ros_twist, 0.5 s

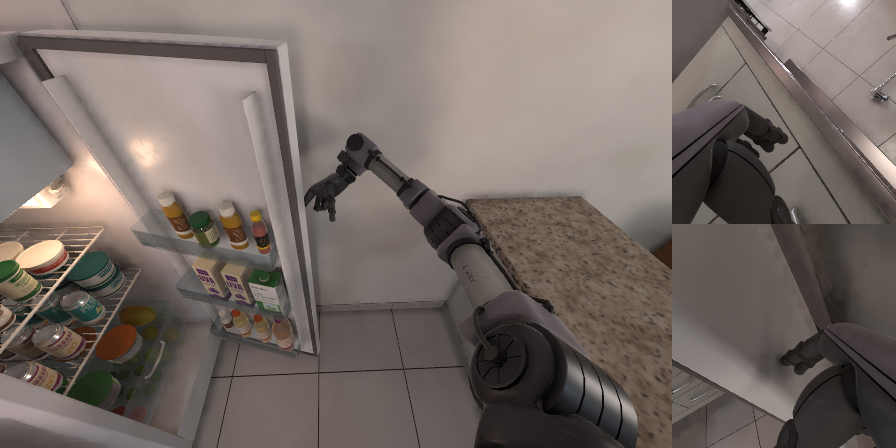R 476 -548 1015, -14 83 -54, 94 -6 -33, 96, tips 15 -13 123, 26 105 125, 5 106 125, -11 40 66, -27 38 59. L 548 394 775, 97 21 -11, 21 -98 -2, 96, tips 15 10 123, 26 -102 126, 5 -104 125, -16 -104 122, -39 -100 105. Base. Camera 194 -75 1517, 30 -65 -70, -91 -41 0

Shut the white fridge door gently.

right_twist: {linear: {x: -0.015, y: 0.193, z: 0.005}, angular: {x: 0.22, y: 0.21, z: 0.40}}
right_gripper: {position: 0.096}
right_thumb: {thumb_x: 0.000, thumb_y: 0.000, thumb_z: 0.000}
right_index: {index_x: 0.000, index_y: 0.000, index_z: 0.000}
right_middle: {middle_x: 0.000, middle_y: 0.000, middle_z: 0.000}
right_ring: {ring_x: 0.000, ring_y: 0.000, ring_z: 0.000}
right_little: {little_x: 0.000, little_y: 0.000, little_z: 0.000}
left_twist: {linear: {x: 0.000, y: 0.000, z: 0.000}, angular: {x: 0.00, y: 0.00, z: 0.00}}
left_gripper: {position: 0.096}
left_thumb: {thumb_x: 0.000, thumb_y: 0.000, thumb_z: 0.000}
left_index: {index_x: 0.000, index_y: 0.000, index_z: 0.000}
left_middle: {middle_x: 0.000, middle_y: 0.000, middle_z: 0.000}
left_ring: {ring_x: 0.000, ring_y: 0.000, ring_z: 0.000}
left_little: {little_x: 0.000, little_y: 0.000, little_z: 0.000}
cmd_vel: {linear: {x: 0.000, y: 0.000}, angular: {z: 0.000}}
